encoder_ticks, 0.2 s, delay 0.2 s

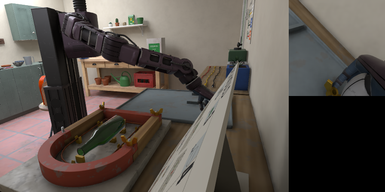R joints 65 43 -82 55 55 -41 43, 637 -345 29, 0 0 -100, 96 -27 0, 5, tips 13 26 104, 13 51 106, 6 37 55, -8 35 49, -18 34 44. Torso joints 706. Base. Camera 452 -1051 321, -8 95 -29, 100 7 -6
2785,2539,1109,2672,2671,1587,2535,5,13,26,104,13,51,106,6,37,55,-8,35,49,-18,34,44,706,0,0,2048

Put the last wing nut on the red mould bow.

2785,2695,1119,2978,2606,1514,2614,0,13,34,102,14,43,103,6,38,54,-8,36,48,-18,34,44,706,0,0,2048
